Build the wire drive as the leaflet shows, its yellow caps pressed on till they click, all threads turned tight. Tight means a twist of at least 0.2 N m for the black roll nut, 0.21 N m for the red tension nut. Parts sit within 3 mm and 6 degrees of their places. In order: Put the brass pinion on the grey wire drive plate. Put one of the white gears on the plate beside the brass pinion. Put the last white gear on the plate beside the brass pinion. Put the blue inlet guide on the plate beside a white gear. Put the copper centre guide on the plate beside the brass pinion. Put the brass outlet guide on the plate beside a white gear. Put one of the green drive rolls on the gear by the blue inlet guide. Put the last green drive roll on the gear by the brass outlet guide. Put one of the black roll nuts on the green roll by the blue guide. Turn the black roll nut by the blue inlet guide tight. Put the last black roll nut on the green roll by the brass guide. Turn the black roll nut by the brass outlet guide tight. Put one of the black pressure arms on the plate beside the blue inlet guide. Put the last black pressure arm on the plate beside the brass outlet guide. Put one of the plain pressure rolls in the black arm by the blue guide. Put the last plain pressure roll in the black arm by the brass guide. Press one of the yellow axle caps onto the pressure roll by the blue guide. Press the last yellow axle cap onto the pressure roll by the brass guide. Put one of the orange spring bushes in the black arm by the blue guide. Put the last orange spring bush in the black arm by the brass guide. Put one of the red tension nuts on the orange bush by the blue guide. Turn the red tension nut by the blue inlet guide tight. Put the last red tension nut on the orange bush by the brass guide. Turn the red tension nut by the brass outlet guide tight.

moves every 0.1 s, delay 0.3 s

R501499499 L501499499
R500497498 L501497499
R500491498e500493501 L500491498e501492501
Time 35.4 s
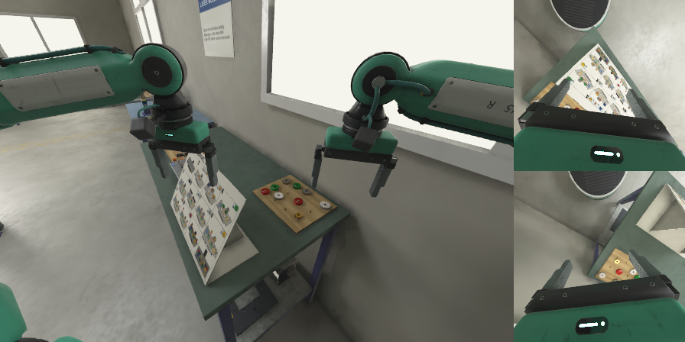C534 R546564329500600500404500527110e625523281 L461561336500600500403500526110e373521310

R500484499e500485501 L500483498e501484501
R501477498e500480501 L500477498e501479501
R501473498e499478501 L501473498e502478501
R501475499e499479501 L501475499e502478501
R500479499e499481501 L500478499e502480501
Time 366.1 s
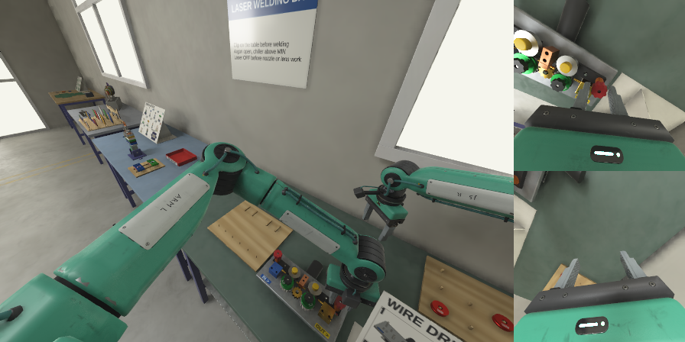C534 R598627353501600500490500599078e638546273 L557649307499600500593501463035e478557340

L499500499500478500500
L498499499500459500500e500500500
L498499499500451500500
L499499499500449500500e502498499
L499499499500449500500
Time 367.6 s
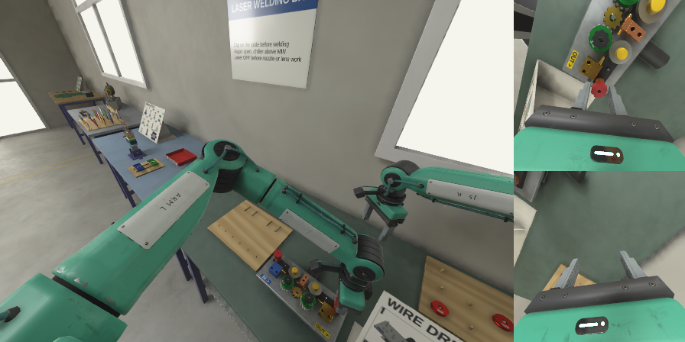C534 R598627353501600500490500599078e638546273 L557649308500600499536501593033e478555340

L499499499500504500500
L499499499500522500500
L499499499500541499500e500501500
L499499499500550499500
L499499499500551499500
L499499499500551499500e498503501
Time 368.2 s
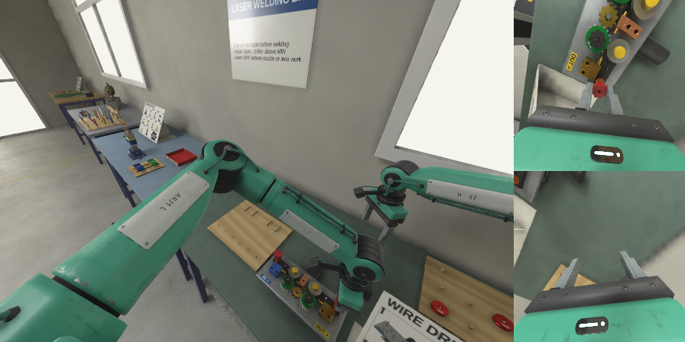C534 R598627353501600500490500599078e638546273 L557649307500600499549501587025e478556340

L499499499500551499500
L499499499500551499500e498502501
L499499499499548499500
L499499499499530499500
L499499499499510499510
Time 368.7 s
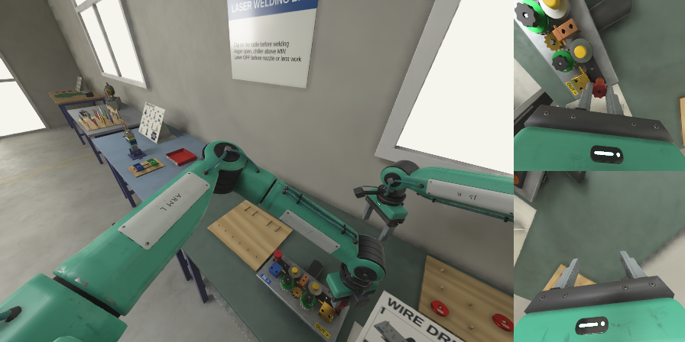C534 R598627353501600500490500599078e638545273 L557649307499600500600501509025e478556340

L499499499500501499509
hold
hold
L498499500499496499500
L498499500500478500500e500499500
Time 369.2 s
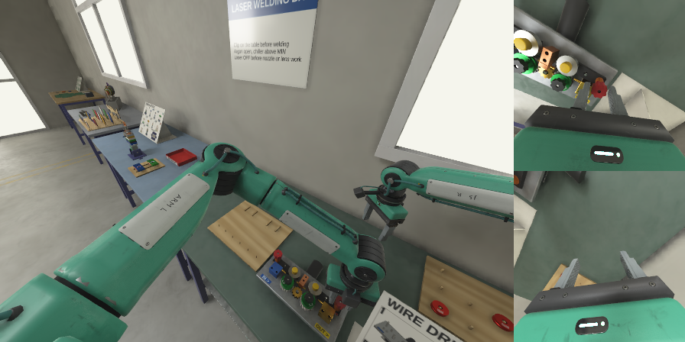C534 R598627353501600500490500599078e638546273 L557649307499600500593501463035e478557340

L499499499500459500500
L500499499500451500500e502498499
L499499499500449501500
L499499499500449501500
L499499499500449500500e500500500
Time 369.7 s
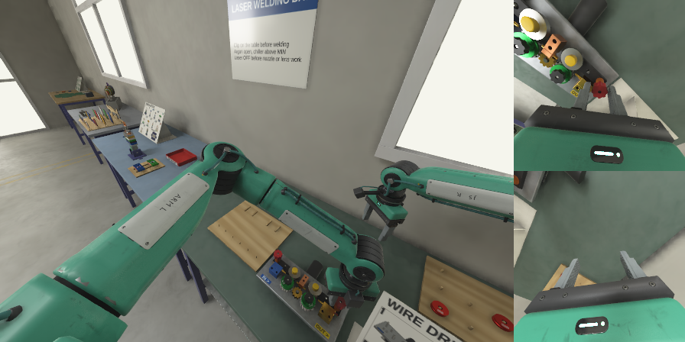C534 R598627353501600500490500599078e638546273 L557649308500600499600500496034e478557340

L498499500500449500500
L498499499500452501500
L499499499500470501500e502498499
hold
hold
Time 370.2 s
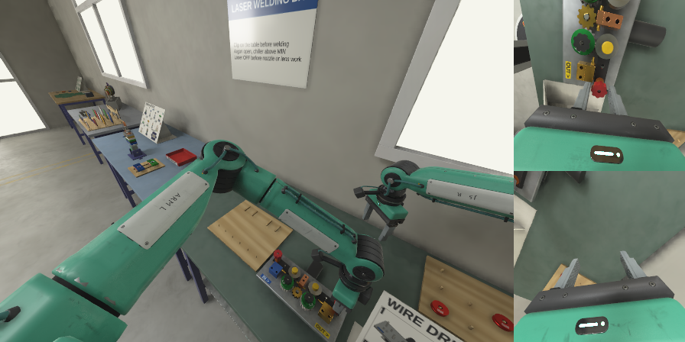C534 R598627353501600500490500599078e638546273 L557649308500600499560500580034e478555340

L498500499500500500482
hold
hold
hold
hold
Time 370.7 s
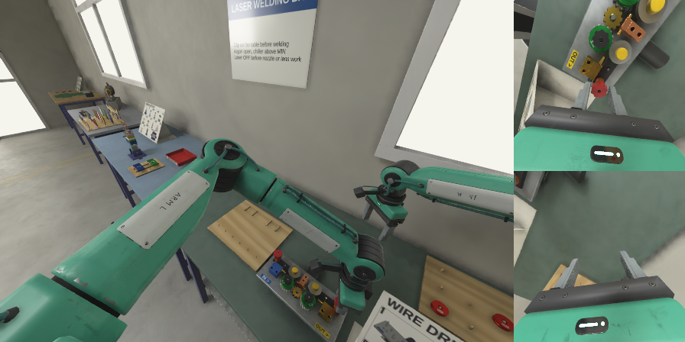C534 R598627353501600500490500599078e638546273 L557649308500600499536501593026e479554339

hold
L499499499500522499500
L499499499500544499500
L499499499500551499500e498502501
L499499499500551498500
L499499499500551498500
L499499499500551499500e498502501
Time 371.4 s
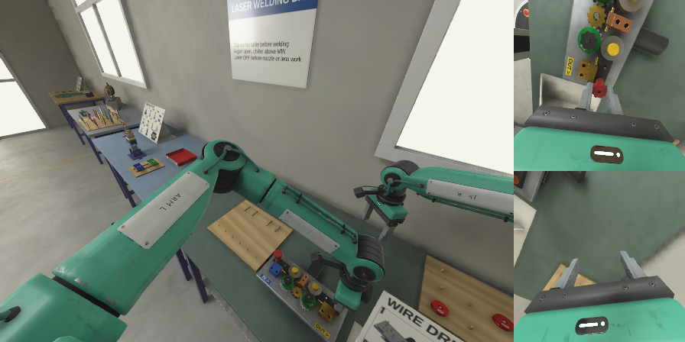C534 R598627353501600500490500599078e638546273 L557649308499600499564501576025e478556340

L499499499500551498500
L499499499499547498500
L499499499499529499500e498502501
L499499499500510499510
L499499499500502499509
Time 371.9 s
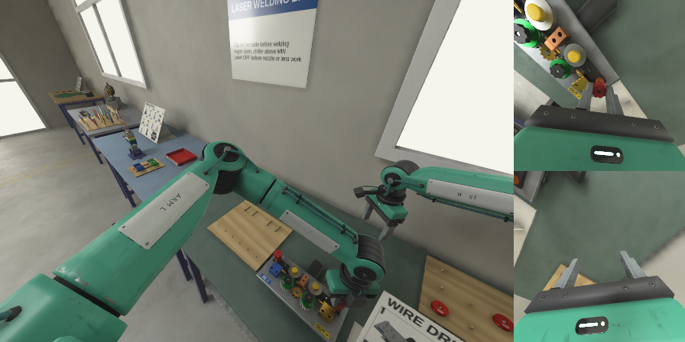C534 R598627353501600500490500599078e638545273 L557649307499600499599501489025e478556340

hold
hold
L499499499500496500500
L499499499500478500500
L499499499500459500500
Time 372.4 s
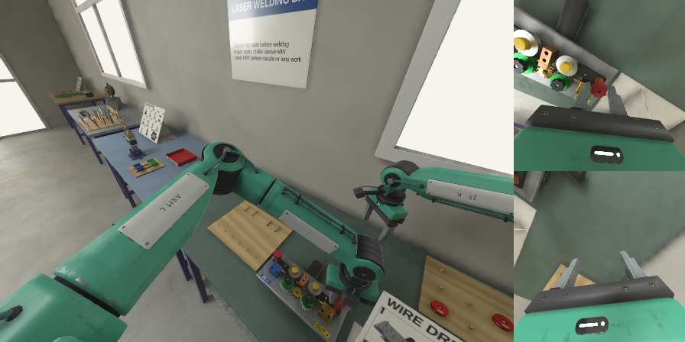C534 R598627353501600500490500599078e638546273 L557649308500600499593500464034e478557340

L498499500500450500500e500500500
L498499500500449501500
L499499499500449501500e502498499
L499499499500449501500
L499499499500449501500e502498499
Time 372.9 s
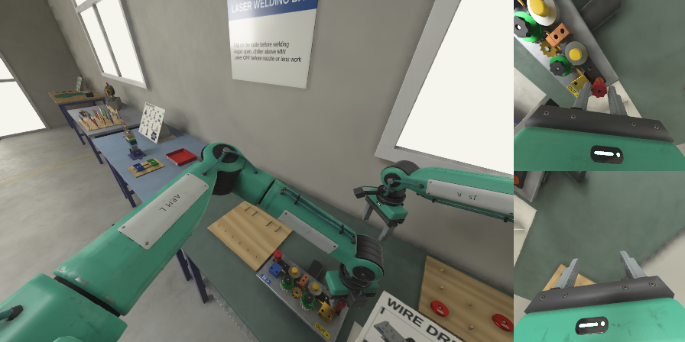C534 R598627353501600500490500599078e638546273 L557649308500600499599500515034e478557340

L499499499500452501500
L498499500501470500500
hold
L499499499500499500500
L499499499500500500482
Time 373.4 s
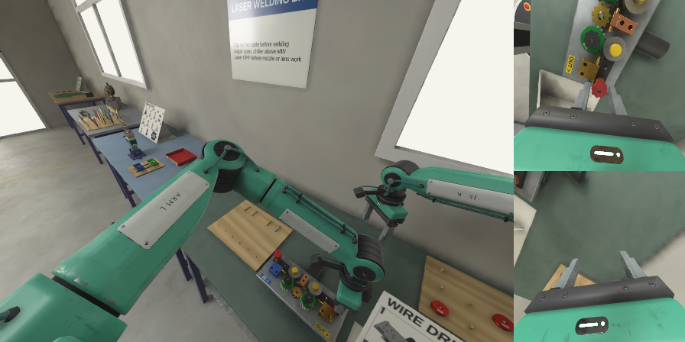C534 R598627353501600500490500599078e638546273 L557649307500600499544501590034e478555340

hold
hold
hold
L499499499500504500500
L499499499500522500500
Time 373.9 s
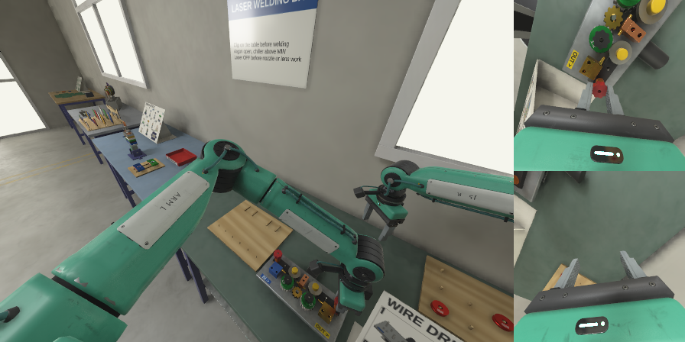C534 R598627353501600500490500599078e638546273 L557649308500600500536500593025e478555340

L499499499500541499500e498503501
L499499499500550499500
L499499499500551499500e498502501
L499499499499551499500
L499499499499551499500e498502501
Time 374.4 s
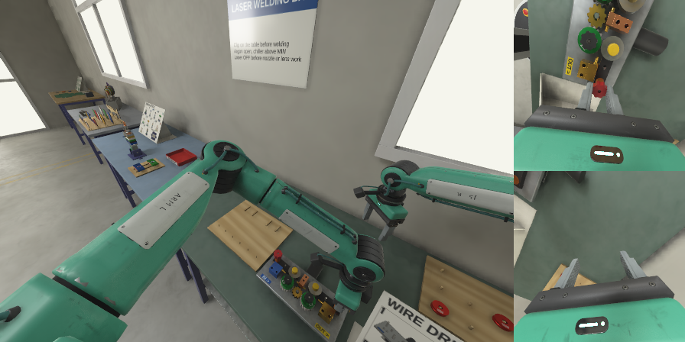C534 R598627353501600500490500599078e638545273 L557648308500600500564500577025e478555340

L499499499499551499500
L499499499500548499500
L499499499500530499500
L499499499499510499510
L499499499499501499509
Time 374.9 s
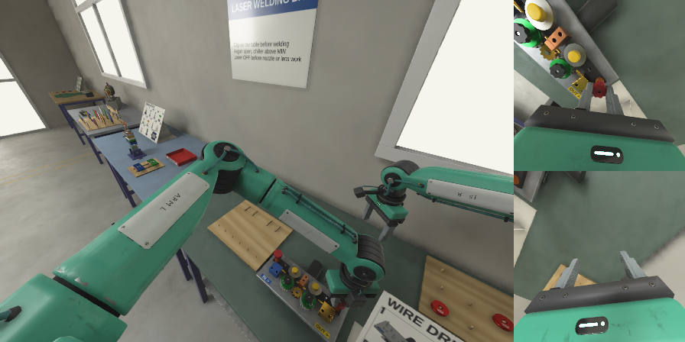C534 R598627353501600500490500599078e638545273 L557648308499600499599501490025e478556340

hold
hold
L499499499500496499500e500499500
L499499499500478500500e502496499
L498499499500459501500
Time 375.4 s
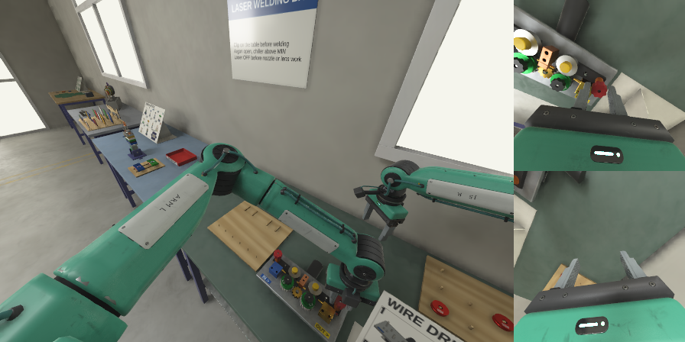C534 R598627353501600500490500599078e638545273 L557648307500600499593500464034e478557340

L499499499500451501500
L499499500501449500500
L499499500501449501500e502497499
L498499499500449501500
L499499499500449501500
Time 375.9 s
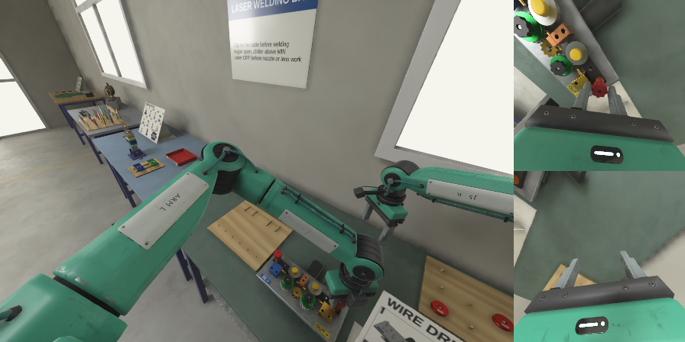C534 R598627353501600500490500599078e638546273 L557649307500600499599500515034e478557340

L499499499500452500500e502498499
L499499499500470500500
hold
hold
L498499500500500500482
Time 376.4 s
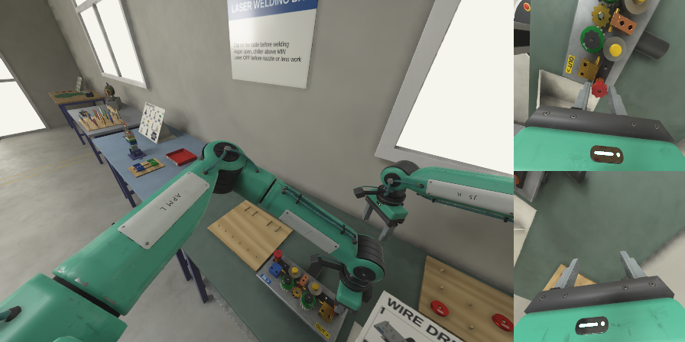C534 R598627353501600500490500599078e638546273 L557649307500600500544500590034e478555340

hold
hold
hold
L499499499500504500500
L499499499500522500500
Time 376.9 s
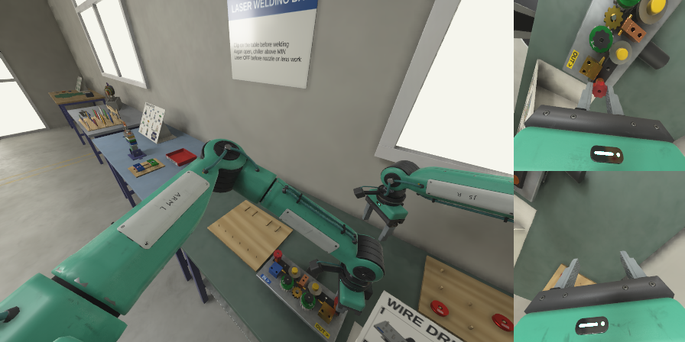C534 R598627353501600500490500599078e638546273 L557649308500600499536501593025e478555340

L499499499500541499500
L499499499500550499500e498502501
L499499499500551499500
L499499499500551498500e498503501
L499499499499551498500
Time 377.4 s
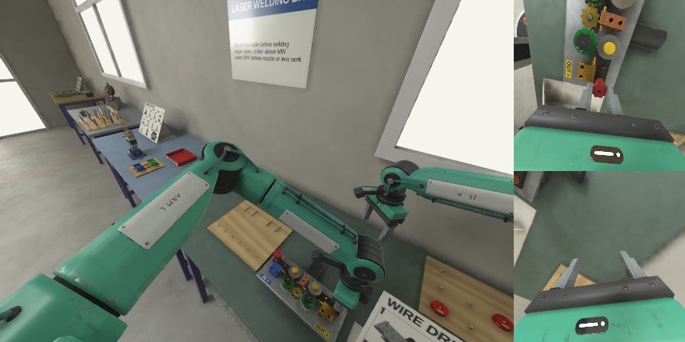C534 R598627353501600500490500599078e638546273 L557649308500600499571501570025e478556340

L499499499500551498500e498503501
L499499499500548498500
L499499499500530499500
L499499499500510499510
L499499499500501499509
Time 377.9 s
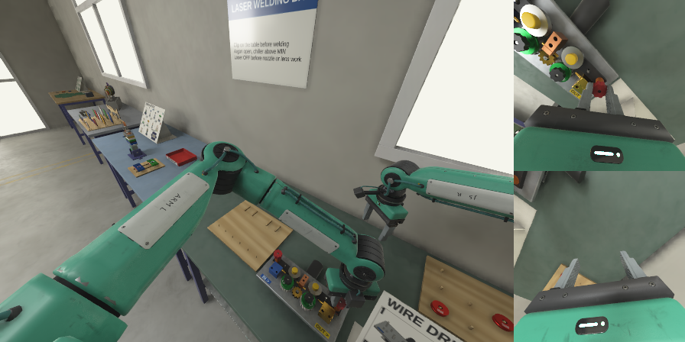C534 R598627353501600500490500599078e638546273 L557649307499600499598501481025e478556340

hold
hold
L499499499500496499500
L499499500500478500500e500500500
L498499500500459500500
